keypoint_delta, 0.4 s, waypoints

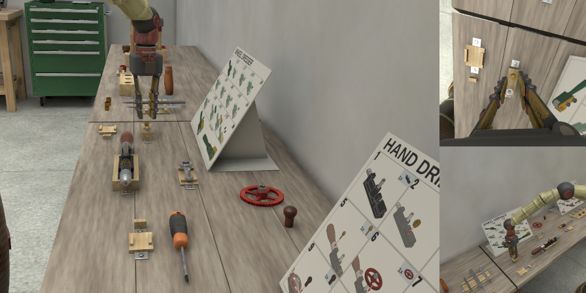R -212 404 1412, -1 100 0, 91 1 43, 26. Base. Camera 1255, 1 34 94, 100 -4 0

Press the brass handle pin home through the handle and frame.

R500507500 B500500500
